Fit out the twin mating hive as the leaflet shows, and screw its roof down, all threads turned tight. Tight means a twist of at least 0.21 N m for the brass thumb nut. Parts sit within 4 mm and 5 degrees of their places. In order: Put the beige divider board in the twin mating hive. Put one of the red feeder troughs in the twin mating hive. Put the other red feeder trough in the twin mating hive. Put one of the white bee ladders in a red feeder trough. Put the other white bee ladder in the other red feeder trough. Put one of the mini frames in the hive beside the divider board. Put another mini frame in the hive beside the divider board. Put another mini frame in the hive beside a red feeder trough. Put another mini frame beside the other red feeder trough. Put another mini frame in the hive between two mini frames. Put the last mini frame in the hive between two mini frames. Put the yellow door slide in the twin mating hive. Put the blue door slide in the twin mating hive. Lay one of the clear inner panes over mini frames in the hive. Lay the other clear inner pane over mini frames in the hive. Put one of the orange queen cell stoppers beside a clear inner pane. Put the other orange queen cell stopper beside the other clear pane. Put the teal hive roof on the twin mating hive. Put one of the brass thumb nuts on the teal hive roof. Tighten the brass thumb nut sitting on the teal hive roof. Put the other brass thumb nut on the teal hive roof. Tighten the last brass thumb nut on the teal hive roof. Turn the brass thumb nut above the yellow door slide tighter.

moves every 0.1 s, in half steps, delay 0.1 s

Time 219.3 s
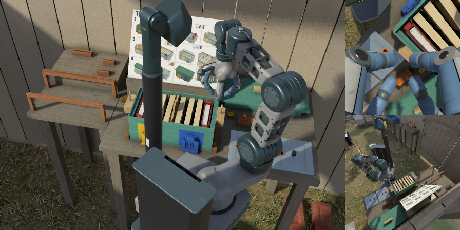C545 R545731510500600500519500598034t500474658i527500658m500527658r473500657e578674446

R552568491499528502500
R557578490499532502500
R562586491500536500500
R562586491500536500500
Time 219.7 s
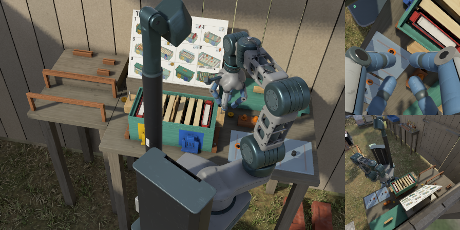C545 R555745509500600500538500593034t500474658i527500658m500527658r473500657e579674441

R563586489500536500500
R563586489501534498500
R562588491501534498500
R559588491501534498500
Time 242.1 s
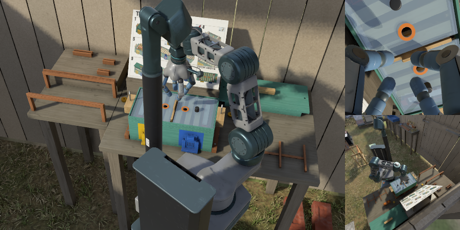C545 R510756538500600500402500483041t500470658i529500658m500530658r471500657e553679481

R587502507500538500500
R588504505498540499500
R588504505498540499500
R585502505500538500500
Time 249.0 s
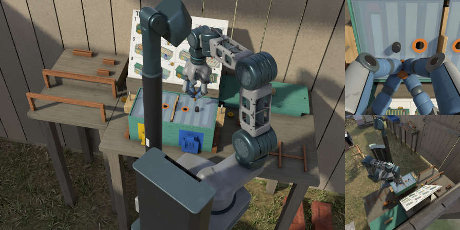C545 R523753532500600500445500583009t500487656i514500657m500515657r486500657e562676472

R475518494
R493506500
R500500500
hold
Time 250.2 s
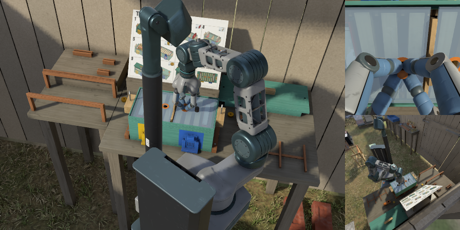C545 R516767530500600500445500583009t500487656i514500657m500515657r486500657e557678476

Re499500502
hold
Ri469500478m499467477r532500478
Rt500516490i475500484m500474483r525500484
Rt500506497i491500495m500491495r509500495
Rt500499500i501500500m500501500r499500500
Rt500497500i503500500m500503500r497500500
Rt500495500i505500500m500505500r495500500
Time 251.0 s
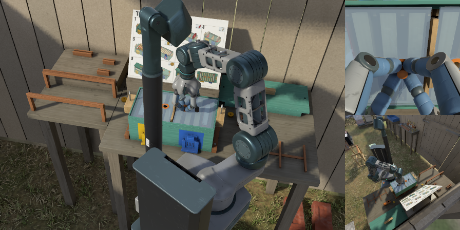C545 R516768530500600500445500583012t500485657i515500657m500516657r484500657e557678476

Rt500491500i509500500m500509500r491500500
Rt500492500i510500500m500509500r491500500
Ri509500500m500509500
R500496500t500499501i504500501r498500501
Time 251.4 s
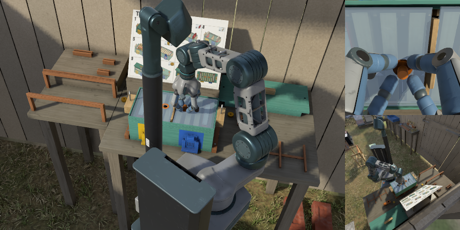C545 R516768530500600500445500583029t500476657i524500657m500524657r476500657e557678476

R500476500t500498501r499500501
R504454501t500503499i493500498m500493498r506500498
R528450503t500509496i485500494m500484495r514500494
R554460507t500501499i499500499m500501500r502500499
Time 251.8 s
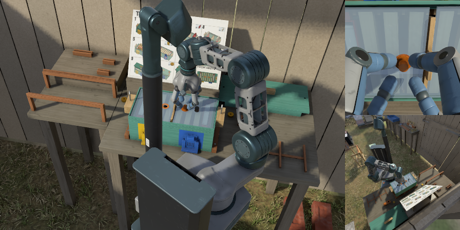C545 R517762530500600500444500583029t500477657i523500656m500525656r477500656e558677475

R572466510t500503499i496500499m500498499r504500499
R579468511t500495502i507500503m500505503r493500503
R588468512t500496502m500502502
R599468513
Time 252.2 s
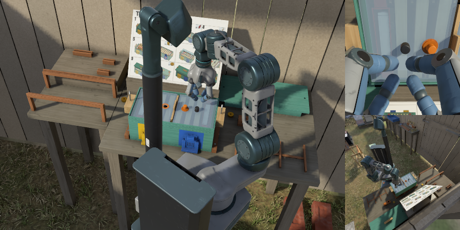C545 R533755532500600500445499583026t500478656i521500656m500523656r479500656e565676470

R605484512i502500501
R604502514
R601528515
R597546514
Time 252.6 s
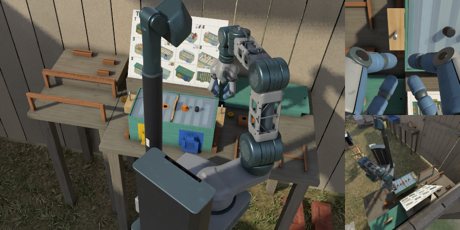C545 R555753535499600500445499583030t500475657i524500657m500524657r476500657e571675466

R591562512
R583568511
R581572512
R579572511
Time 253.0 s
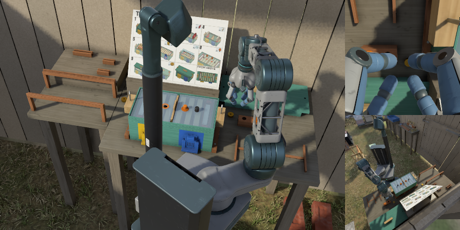C545 R574766538499600500445500583030t500475657i524500657m500524657r476500657e576677469

R579574511e530526530
R576572508
R564560507
R546544509
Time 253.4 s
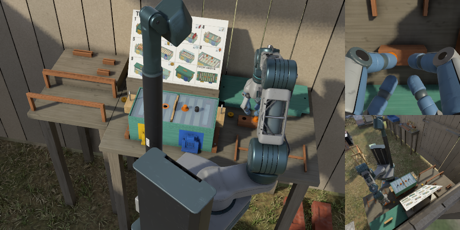C545 R590781539499600500445500583030t500475657i524500657m500524657r476500657e582682475

R525524503
hold
R500500500
hold
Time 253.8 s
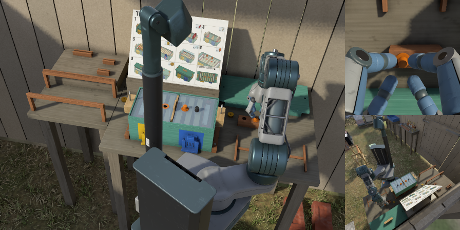C545 R595786540500600500445500583030t500475657i524500657m500524657r476500657e585685478

hold
hold
R500516500
R500532500
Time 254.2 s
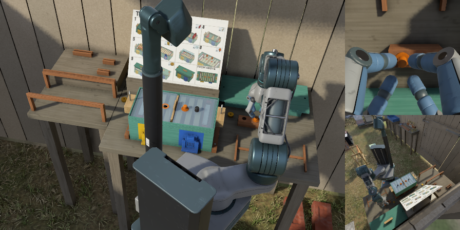C545 R595786540500600500445500583030t500475657i524500657m500524657r476500657e585685478

R501536498
R500528500
R500516500
hold
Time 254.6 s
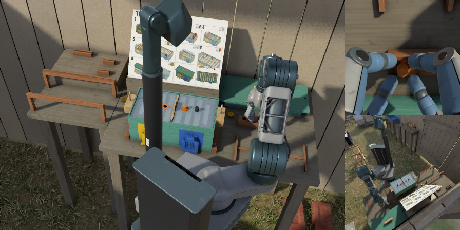C545 R595793540500600500445500583030t500475657i524500657m500524657r476500657e585687481

hold
hold
Rt500512500i489500500m500489500r511500500
hold
Rt500511500i489500500m500489500r511500500
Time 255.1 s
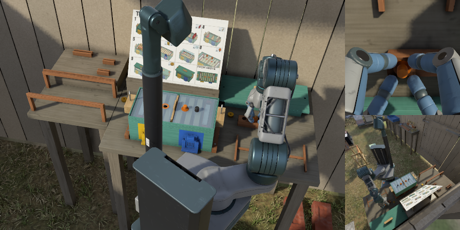C545 R595793540500600500445500583025t500478658i522500657m500522657r478500657e585687481

Rt500507496i488500494m500489494r511500494
Rt500516489i475500483m500475483r524500484
Rt500520486i469500477m500469477r530500478
R500490500t500518488i472500480m500471480r527500481
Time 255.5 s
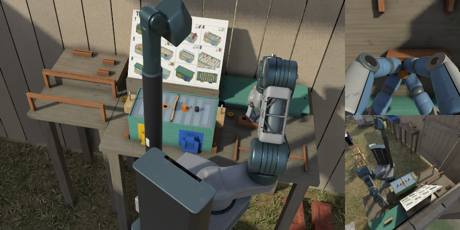C545 R595793540500600500445500583010t500486657i515500657m500515657r486500657e585687481

R500472500t500521486i467500476m500467475r532500476
R500462500t500523485i465500473m500464473r534500474
R500460500t500524484i464500472m500464472r535500473
R500470500
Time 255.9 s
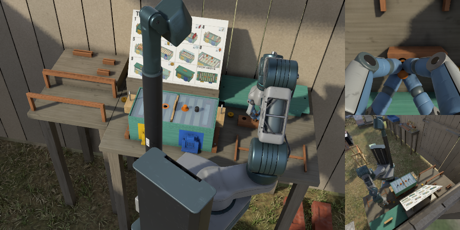C545 R595788540500600500445500583009t500486656i514500656m500514656r486500656e585685479

R500484500
hold
hold
R481480499
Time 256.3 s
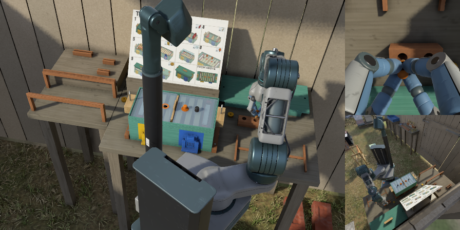C545 R595784540500600500445500583009t500486656i514500656m500514656r486500656e584684478

R458458496
R439438495498498499500
R431428496
R426424496
